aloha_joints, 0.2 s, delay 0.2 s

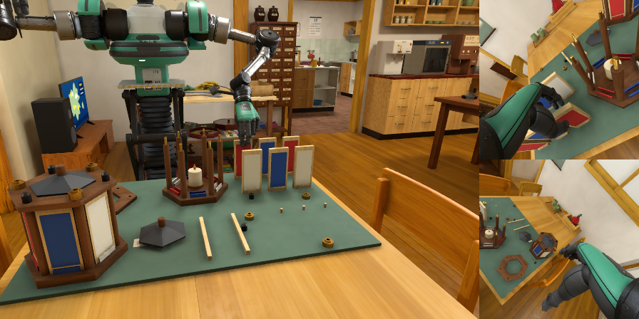R joints 79 72 -40 109 89 -90 14, 443 -303 558, 0 1 -100, 94 35 1, 96, tips 15 -12 123, 21 106 124, 4 106 125, -13 107 122, -28 104 102. L joints 40 76 -70 114 31 -44 61, 436 304 155, 1 0 -100, -100 1 -1, 31, tips 15 -24 125, 24 -70 125, 6 -70 125, -10 -40 66, -21 -39 60. Torso joints 370. Base. Camera 1469 52 468, -92 21 -34, 23 97 0
[0.693, 1.321, -1.216, 1.995, 0.535, -0.762, 1.066, 0.32, 0.015, -0.024, 0.125, 0.024, -0.070, 0.125, 0.006, -0.070, 0.125, -0.010, -0.040, 0.066, -0.021, -0.039, 0.060, 1.374, 1.259, -0.706, 1.895, 1.561, -1.579, 0.248, 1.00, 0.015, -0.012, 0.123, 0.021, 0.106, 0.124, 0.004, 0.106, 0.125, -0.013, 0.107, 0.122, -0.028, 0.104, 0.102, 0.370, 0.000, 0.000, 0.000]

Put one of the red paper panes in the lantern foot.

[0.694, 1.321, -1.216, 1.996, 0.536, -0.762, 1.066, 0.05, 0.017, -0.043, 0.122, 0.022, -0.060, 0.124, 0.004, -0.059, 0.122, -0.010, -0.040, 0.066, -0.021, -0.039, 0.059, 1.374, 1.259, -0.706, 1.895, 1.561, -1.579, 0.248, 1.00, 0.015, -0.012, 0.123, 0.021, 0.106, 0.124, 0.004, 0.106, 0.125, -0.013, 0.107, 0.122, -0.028, 0.104, 0.102, 0.370, 0.000, 0.000, 0.000]
